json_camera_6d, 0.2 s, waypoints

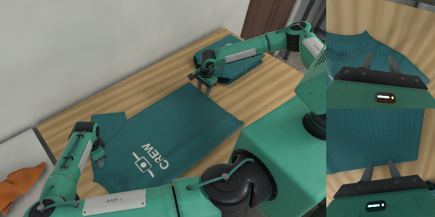R 208 -89 1313, 0 64 77, -63 -59 50, 46. L -273 215 1057, -1 65 76, -63 -59 50, 47. Base. Camera 989, 0 -64 -77
{"right": {"position": [0.208, -0.089, 1.313], "rotation": [-0.774, 0.484, -0.408, -0.633, -0.594, 0.497], "gripper": 0.046}, "left": {"position": [-0.273, 0.215, 1.057], "rotation": [-0.774, 0.481, -0.412, -0.633, -0.594, 0.497], "gripper": 0.047}, "base": [0.000, 0.000, 0.000]}

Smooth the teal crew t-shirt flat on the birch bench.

{"right": {"position": [0.205, -0.088, 1.320], "rotation": [-0.774, 0.484, -0.409, -0.634, -0.597, 0.492], "gripper": 0.046}, "left": {"position": [-0.276, 0.216, 1.063], "rotation": [-0.774, 0.480, -0.413, -0.633, -0.597, 0.493], "gripper": 0.047}, "base": [0.000, 0.000, 0.000]}
